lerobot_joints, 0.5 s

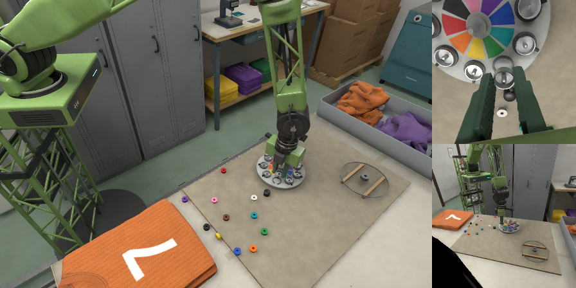R joints 15 60 104 0 16 -64, 825 -202 62, 0 0 -100, 76 -65 0, 23. Torso joints 849. Base. Camera 580 -760 741, 4 73 -68, 100 -6 -1
{"j1.pos": 14.8, "j2.pos": 60.0, "j3.pos": 104.3, "j4.pos": 0.0, "j5.pos": 15.7, "j6.pos": -64.2, "grip.pos": 22, "t1.pos": 848.8, "forward.pos": 0.0, "left.pos": 0.0, "turn_left.pos": 0.0}

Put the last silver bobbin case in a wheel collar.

{"j1.pos": 14.9, "j2.pos": 60.7, "j3.pos": 104.1, "j4.pos": 0.1, "j5.pos": 15.3, "j6.pos": -64.6, "grip.pos": 18, "t1.pos": 848.7, "forward.pos": 0.0, "left.pos": -0.1, "turn_left.pos": 0.0}
